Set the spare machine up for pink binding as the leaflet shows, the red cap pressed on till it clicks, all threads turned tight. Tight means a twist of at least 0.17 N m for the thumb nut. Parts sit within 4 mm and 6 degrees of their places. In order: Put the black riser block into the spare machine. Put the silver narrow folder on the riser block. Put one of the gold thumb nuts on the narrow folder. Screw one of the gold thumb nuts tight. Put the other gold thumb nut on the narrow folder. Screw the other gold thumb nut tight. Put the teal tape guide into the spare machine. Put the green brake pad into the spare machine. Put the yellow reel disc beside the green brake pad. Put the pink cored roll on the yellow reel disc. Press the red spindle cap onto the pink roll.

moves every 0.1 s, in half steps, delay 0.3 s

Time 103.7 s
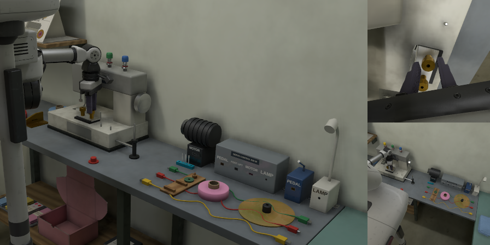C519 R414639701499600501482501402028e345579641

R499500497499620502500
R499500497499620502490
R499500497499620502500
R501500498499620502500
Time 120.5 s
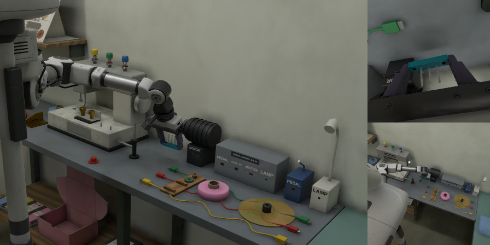C519 R494651652520593529419499559071e395587652

R407462554500502500500e400486484
R406468551
R404472552500504500500
R402478551499504502500
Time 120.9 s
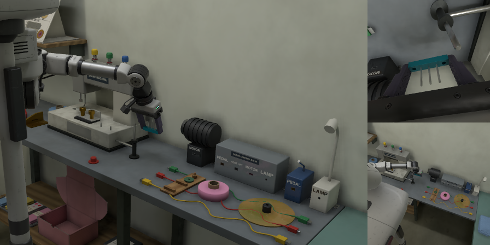C519 R474641663521593529419499559071e374581651

R400484550499504502500
R401490548500504500500e414506457
R408498545
R420508536
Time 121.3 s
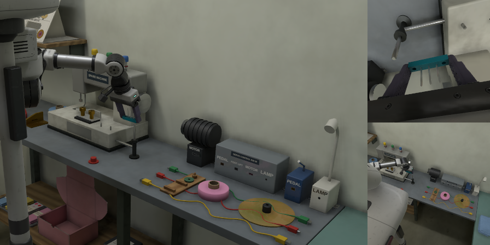C519 R454635674521594528421499561071e353577645

R443518522499500502500
R463518511
R484512504
R495504501500500500500
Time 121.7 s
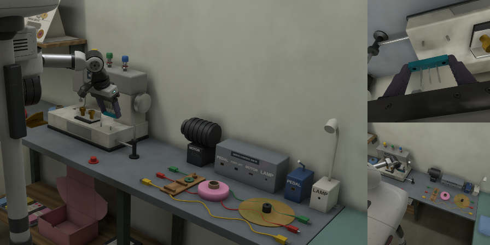C519 R435636682522594527422500562071e337579636

hold
hold
R500514500503502499500
R497528501504502498500
R497532501
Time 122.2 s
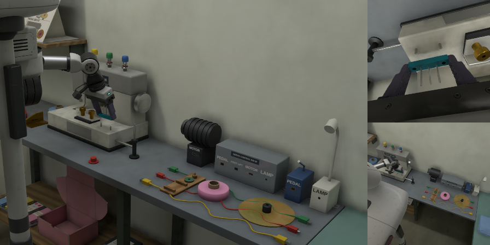C519 R432638683521594527422500563071e334580634

R499526502502500497500
R500524500
R500522500
R500522500
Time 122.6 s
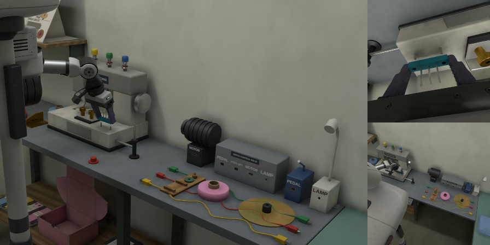C519 R431642683523593528423500563071e333582633

R502520501
R500510500
hold
hold
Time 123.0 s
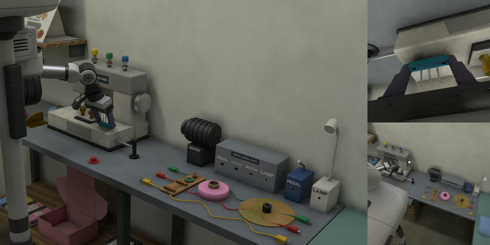C519 R431647683523593529423500563071e333585633

R500502500500502500516
hold
hold
R500498500500498500500
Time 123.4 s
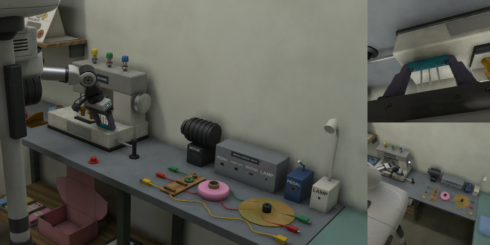C519 R431649683523593529423500563071e333586633

R500482500
R500464496
R500446477499500502500
R503434455496500502495e497464498
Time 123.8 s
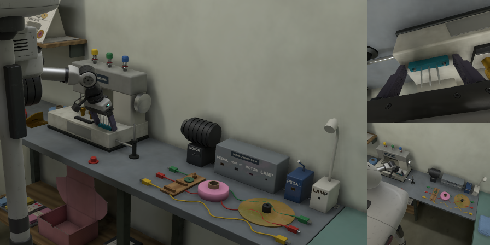C519 R431649683523593529423500564087e333586633

R526440434495500504500
R550454418496500502494
R569472413496500502494
R576486413496500502500e566486542
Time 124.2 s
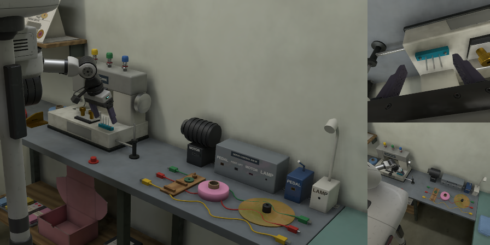C519 R431638679523593528422500563087e332580632

R581496416495500504495e579492547
R584502418495502504500e590494547
R585508421493502503496e600498544
R585514421493500503500e607502539
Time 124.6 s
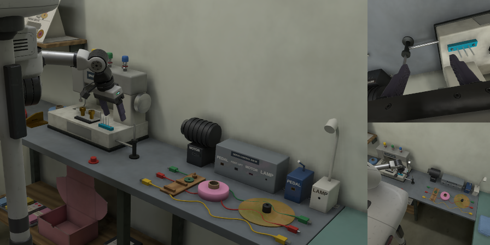C519 R444631661521594526422500563076e341574639

R586518423492500505495e620506533
R588520424491500507500e624510526
R588522427491500507495e625510517
R588526427490500508500e623518509
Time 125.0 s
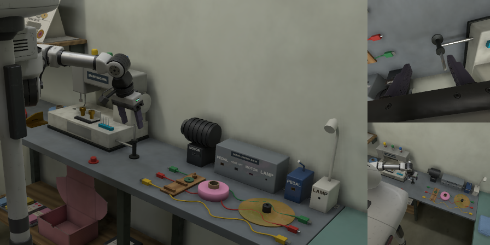C519 R463633644518596522422500563067e362573648

R589530430489500507496
R588536432488500509500
R589538434488500509497
R587542438487500511500
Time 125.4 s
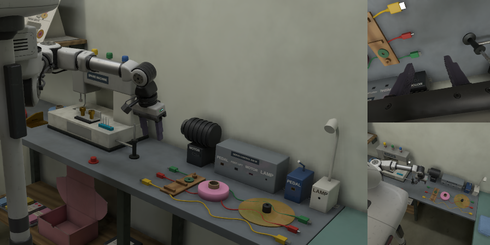C519 R481637628513598517422499563057e389576652

R578550449487500511500
R565552462488500509500
R544546482490500505500
R524534496493500503500
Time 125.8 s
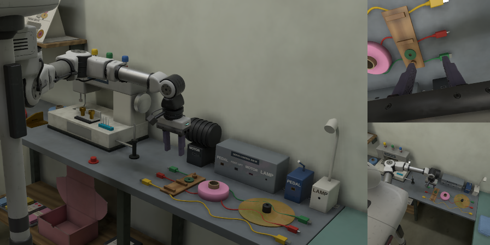C519 R500645613505600508422499563050e415581648

R508518502
hold
R499500502
hold
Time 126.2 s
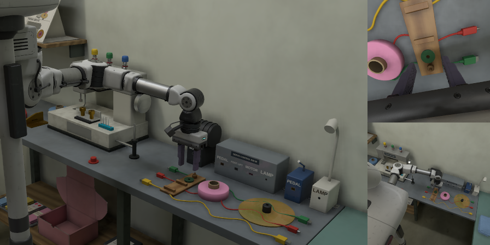C519 R510655608500600500422500563050e426587643

hold
hold
R502514501
R503530499
R503538499501502503500e506526494
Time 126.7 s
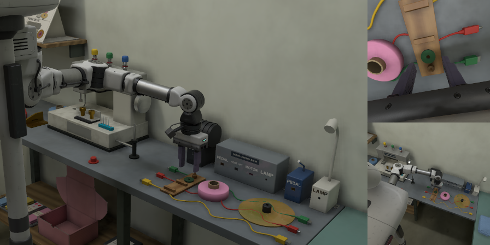C519 R510656609500600500422500563050e426588643

R503538499
R502532501
R503524499500500500497
R500514500
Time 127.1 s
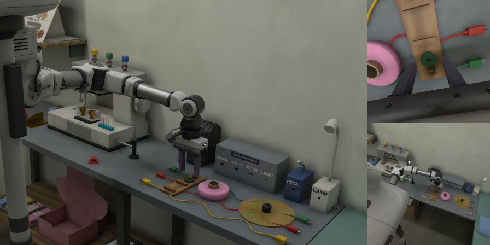C519 R511661609499600500422499563050e427591643

R500506500
R500502500501500498497
R500500500500500500497
R500500500500500500497
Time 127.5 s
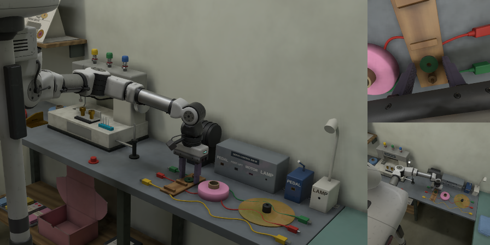C519 R511666609499600500423499563049e428594642

R500500500500500500497
R500500500500500500497
R500500500500500500497
R500500500500500500497
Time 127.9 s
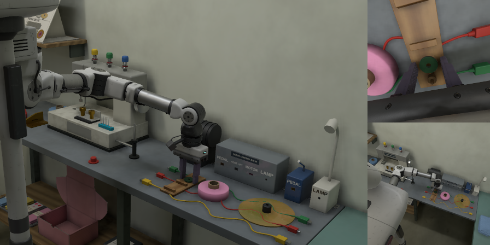C519 R511666609499600501423499563043e428594642

R500500500500500500497
R500500500500500500497
R500500500500500500497
R500500500500500500497
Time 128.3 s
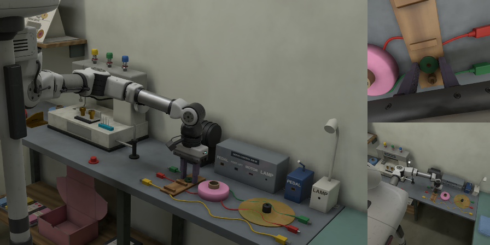C519 R511666609499600501423499563037e428594642

R500498500
R500484500500500500497
R498468503500498500497
R489450514500498500497
R478438529500496500500
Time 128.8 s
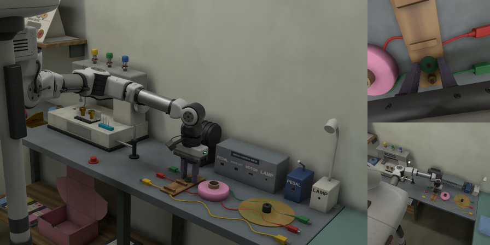C519 R511666609499600501423499563033e428594642

R462432547500494500497
R447430561500494500500
R437436570500494500500
R435442573500494500500
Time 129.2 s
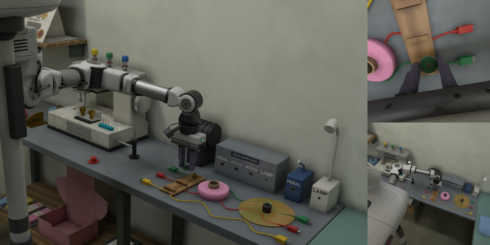C519 R508655613499600501421499562033e425588644

R432450574500494500500e416478519
R430452577500494500500e414484516
R429456576500494500500
R428458578500494500500
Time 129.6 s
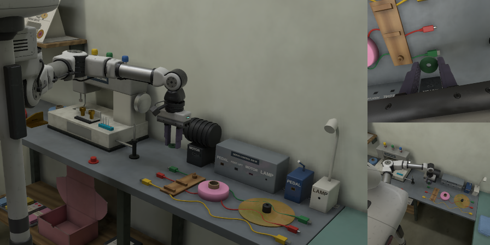C519 R495641628500600501419500558033e409581650

R426464577499494502500
R428466578499492502500
R433472572500492500500
R439480563500494500500
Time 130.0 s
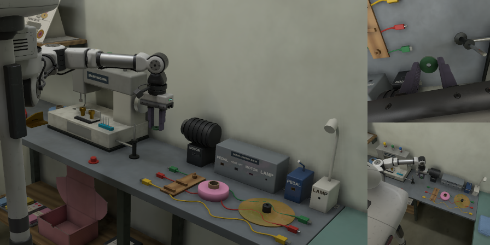C519 R479632644500600500416500554033e390577652

R453490547500494500500
R471498529
R487502513
R495502504
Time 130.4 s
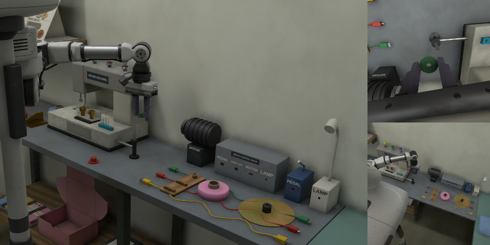C519 R465627658500600500413500550033e376574651

hold
hold
R496514491502498501500
R492528481501498503500
R491534483
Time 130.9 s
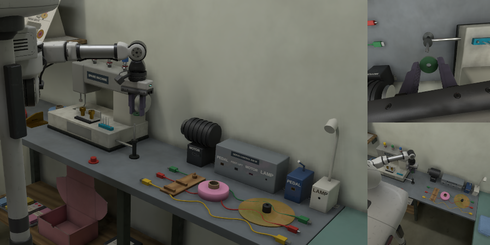C519 R463627661500600500413501549033e372574651

R493530489
R496528495
R499528497
R501536498
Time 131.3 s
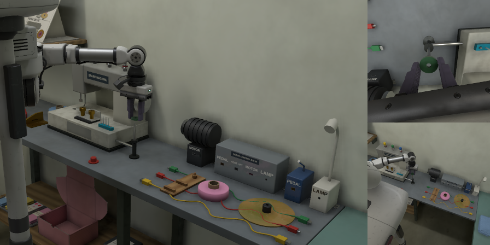C519 R461631658499600500412499548033e371575650

R501546498
R500552500
R502552501
R501544498
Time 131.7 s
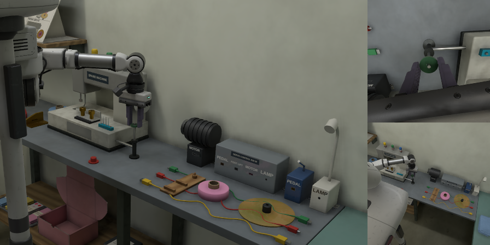C519 R461638658499600500412499548033e370579650

R501532498
R501516498e503516499
hold
hold
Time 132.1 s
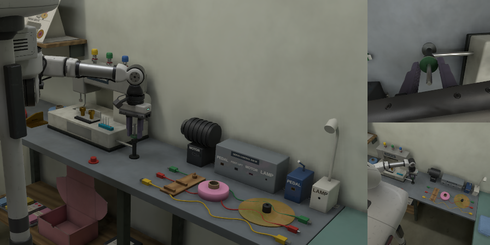C519 R461649658499600500412499548033e371584650

R501500498500500500500
R501500498500500500516
hold
hold
hold
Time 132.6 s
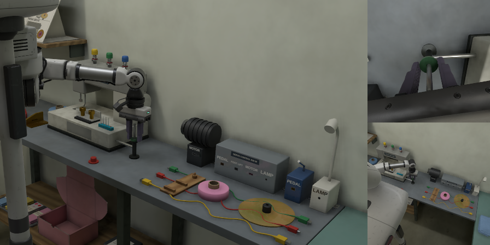C519 R461651658498600501412498548033e371585650

R500496500
R498482499
R496466491
R494462459503498499500
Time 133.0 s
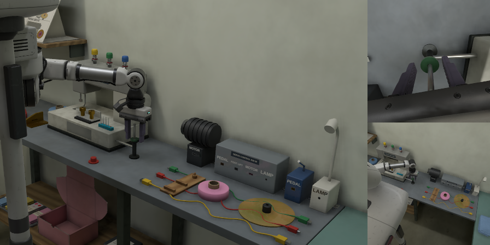C519 R461651658499600500412499548049e371585650

R494466424507498497500
R513472401508498495500
R537474396509498493500
R559480398509498493500e573490511
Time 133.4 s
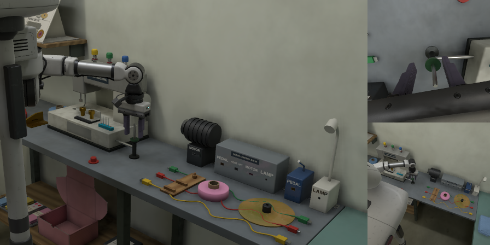C519 R460645652499600502412498548049e370582650

R572484403510498495500e596494511
R580488410509498496500e612496507
R586490416508498495500
R592496420508500495500
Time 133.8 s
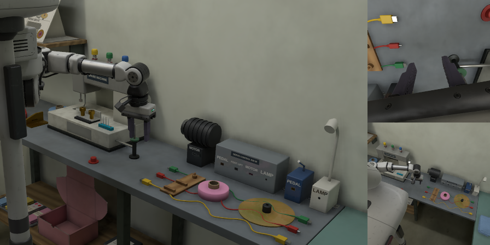C519 R469640630504600509411499546049e377579651

R596498422508500495500
R596498425508498495500
R597500428508498495500e624500458
R600502432508498495500e615506452
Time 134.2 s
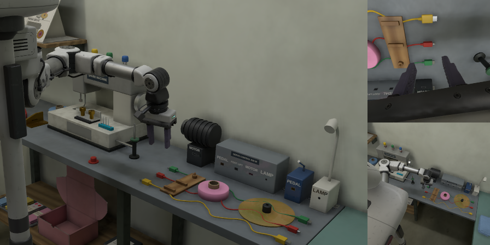C519 R488638612507599516411499545049e402578651

R601504433508498495500
R602508435507498497500
R604510436505500496497
R605512437505500496500
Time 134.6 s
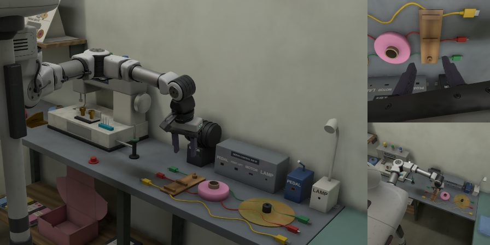C519 R509638597509597522410499544049e429577643

R605514437505498496500
R606518440505498496497e583514408
R607520443505500496500
R606526445505500496500
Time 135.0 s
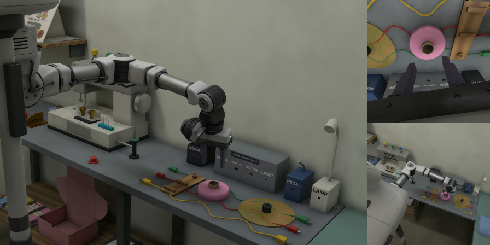C519 R531640583511596526410499543049e451577627

R603532445505498496500
R593542451504498498500
R582546461504500498500
R558544474504500498500
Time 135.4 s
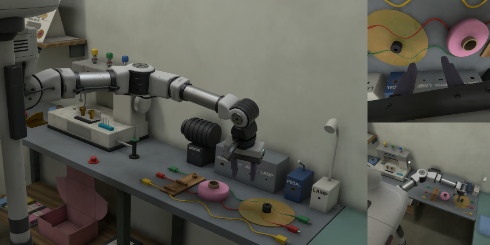C519 R553644570513595529409500541046e468580605

R532536486504500498500
R514520497502500497500
hold
hold
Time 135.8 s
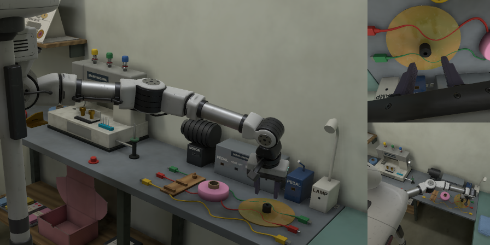C519 R568653561513594531408499540046e477586580

R501500503
hold
hold
hold
hold
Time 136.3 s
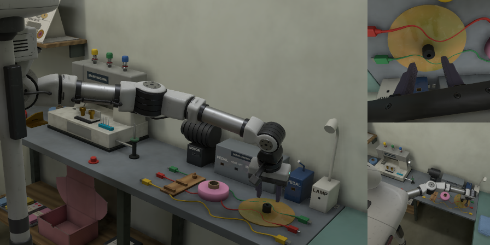C519 R569654561514594532408500540046e477588577

hold
R501514503
R501528505
R499538506
R499538506
R500532504498500499500
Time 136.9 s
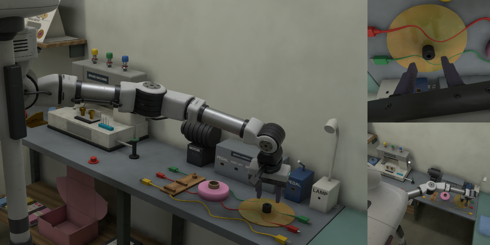C519 R569656562514594532408500540046e477588577

R501524503498500499493
R502514501
R500506500
R500502500500502500493
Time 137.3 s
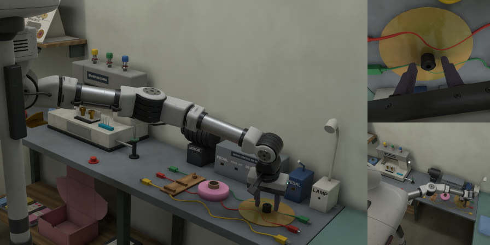C519 R569663563514594531408501540046e477592576

R500500500500500500493
R500500500500500500493
R500500500500500500493
R500500500500500500493
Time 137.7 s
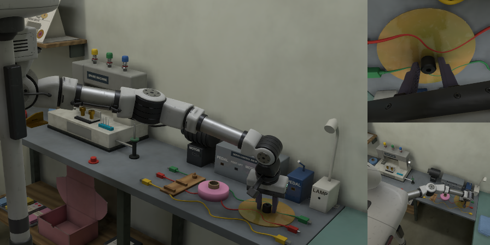C519 R569665563515594531409501541032e477593576

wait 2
R500500500500500500493
R500496500500500500504
R499484502
R496466507
R480448521
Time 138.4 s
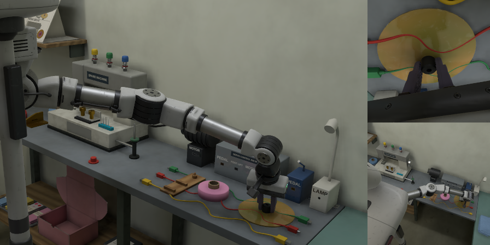C519 R569665563515594531409501541026e477593576

R463438538
R444436558500498500500
R431438568e458468617
R422444572499498502500
